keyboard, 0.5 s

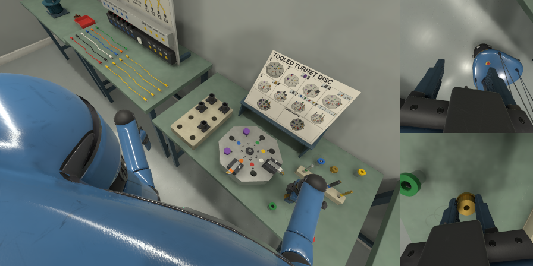R 429 892 189, 0 100 0, 52 0 85, 31. L -294 786 413, 0 100 0, 97 0 -24, 74. Base. Head 28 58. Camera 1742, 0 85 53, 100 0 0

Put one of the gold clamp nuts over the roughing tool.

R> a82 r72 w41 q34 x11
